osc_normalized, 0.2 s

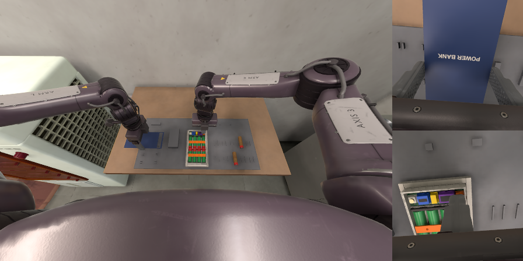R 478 -37 50, 0 0 -100, -1 -100 0, 0. L 423 251 68, 0 0 -100, 100 -2 0, 87. Base. Head 0 58. Camera 125 2 625, 53 0 -85, 0 -100 0

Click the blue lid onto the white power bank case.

[0.002, 0.000, -0.026, 0.000, 0.000, 0.000, 1.00, 0.000, 0.000, 0.000, 0.000, 0.000, 0.000, -0.52, 0.000, 0.000, 0.000, 0.000, 0.000]
